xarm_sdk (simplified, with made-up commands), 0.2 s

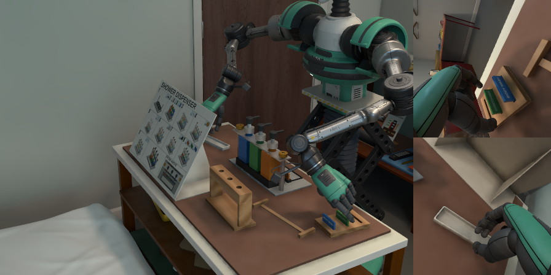R 449 -165 878, 0 0 -100, 98 21 0, 14, tips 15 33 124, 24 61 125, 6 61 125, -10 40 66, -22 39 60. L 415 517 877, -53 5 -85, -10 -100 0, 43, tips 15 -7 124, 15 -86 125, 6 -43 74, -10 -40 66, -21 -39 60. Base. Camera 1292 1424 1627, -42 -82 -40, -89 46 -1
right.set_servo_cartesian([448.9, -165.0, 877.7, -179.9, 0.0, 102.1])
right.set_gripper_position(120)
right.move_thumb(15.2, 32.6, 124.2)
right.move_index(23.8, 60.8, 125.1)
right.move_middle(6.3, 61.4, 124.9)
right.move_ring(-9.8, 40.3, 66.2)
right.move_little(-21.6, 38.9, 59.8)
left.set_servo_cartesian([415.4, 517.0, 877.0, 179.9, 32.2, -5.6])
left.set_gripper_position(380)
left.move_thumb(14.9, -7.0, 124.5)
left.move_index(15.2, -86.4, 125.4)
left.move_middle(6.1, -43.4, 74.0)
left.move_ring(-9.7, -40.4, 65.7)
left.move_little(-21.1, -39.0, 59.6)
base.move(0.0, 0.0, 0.0)

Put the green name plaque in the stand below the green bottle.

right.set_servo_cartesian([449.0, -165.0, 878.4, -180.0, 0.0, 102.1])
right.set_gripper_position(117)
right.move_thumb(15.4, 32.9, 124.3)
right.move_index(23.7, 60.8, 125.0)
right.move_middle(5.6, 61.3, 125.1)
right.move_ring(-9.9, 40.3, 66.8)
right.move_little(-21.4, 38.9, 60.1)
left.set_servo_cartesian([415.7, 517.1, 867.6, 179.9, 32.1, -5.7])
left.set_gripper_position(331)
left.move_thumb(14.9, -11.0, 124.5)
left.move_index(15.2, -81.4, 125.4)
left.move_middle(6.1, -43.4, 74.1)
left.move_ring(-9.7, -40.6, 65.7)
left.move_little(-21.6, -38.7, 59.0)
base.move(0.0, -0.1, 0.0)
